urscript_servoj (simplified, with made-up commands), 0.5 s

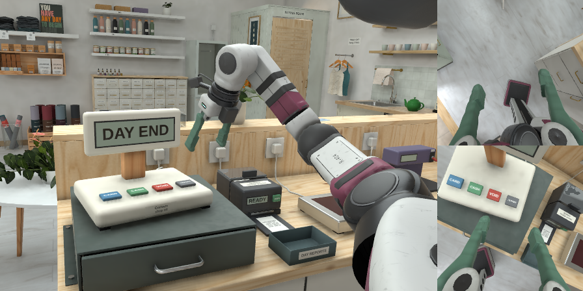R joints 53 80 70 -123 111 17, 468 -516 188, 39 -24 -89, -52 -86 1, 74. L joints 51 127 116 -49 97 64, 251 286 281, 44 2 -90, 45 -87 20, 100. Torso joints 754. Camera 138 256 378, 35 -91 -23, -93 -37 4
right: servoj([0.9268, 1.3992, 1.2223, -2.1487, 1.9300, 0.2931])
right: rq_move(66)
left: servoj([0.8851, 2.2115, 2.0189, -0.8569, 1.6957, 1.1180])
left: rq_move(0)
set_torso([0.754])

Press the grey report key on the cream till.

right: servoj([0.9302, 1.3950, 1.2138, -2.1531, 1.9316, 0.2869])
right: rq_move(0)
left: servoj([0.8833, 2.2126, 2.0192, -0.8566, 1.6937, 1.1172])
